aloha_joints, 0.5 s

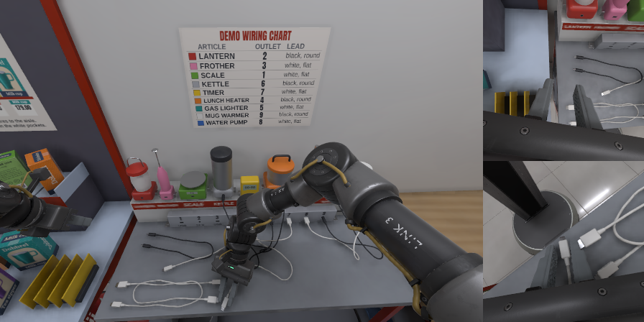R joints 88 -5 -136 82 -27 35 -149, 387 27 22, -52 25 -82, 44 90 -1, 20. L joints 121 71 -123 125 -56 -13 -55, 506 407 247, 50 -13 -86, -24 -97 0, 30. Torso joints 841. Base. Head -3 36. Camera 138 -4 693, 81 -4 -59, -5 -100 0
[2.105, 1.246, -2.147, 2.174, -0.985, -0.225, -0.959, 0.27, 1.536, -0.080, -2.376, 1.433, -0.472, 0.610, -2.595, 0.18, 0.841, 0.000, 0.000, 0.000, -0.052, 0.628]

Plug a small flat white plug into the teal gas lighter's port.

[2.104, 1.245, -2.147, 2.174, -0.985, -0.225, -0.959, 0.27, 1.535, -0.082, -2.376, 1.430, -0.472, 0.612, -2.595, 0.16, 0.841, 0.000, 0.000, 0.000, -0.052, 0.628]
